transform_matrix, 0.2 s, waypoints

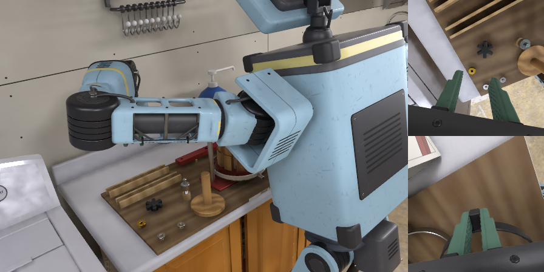R 331 -402 108, 0 0 -100, -97 26 0, 14. L 400 377 264, 1 0 -100, -64 -77 -1, 38. Base. Camera -461 747 679, 73 -54 -42, -62 -78 -8
right matrix: -0.262 -0.965 -0.001 0.331 -0.965 0.262 0.003 -0.402 -0.002 0.002 -1.000 0.108; gripper: 0.014
left matrix: 0.771 -0.637 0.011 0.400 -0.637 -0.771 0.003 0.377 0.007 -0.010 -1.000 0.264; gripper: 0.038
base: 0.000 0.000 0.000

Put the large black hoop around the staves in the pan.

right matrix: -0.562 -0.827 -0.009 0.340 -0.827 0.562 0.004 -0.369 0.001 0.010 -1.000 0.156; gripper: 0.000
left matrix: 0.771 -0.637 0.011 0.400 -0.637 -0.771 0.003 0.377 0.006 -0.009 -1.000 0.264
